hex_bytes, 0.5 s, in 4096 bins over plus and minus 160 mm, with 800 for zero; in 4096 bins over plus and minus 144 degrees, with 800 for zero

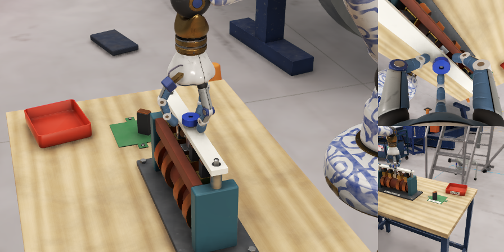R -3 613 1103, -1 100 0, -54 0 84, 51, tips 0 -33 146, 30 17 147, -30 17 147. Camera 832, -1 50 87, 100 1 0

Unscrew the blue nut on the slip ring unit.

800800800800800800E058008E17C470D76B7AD8FA7717AB
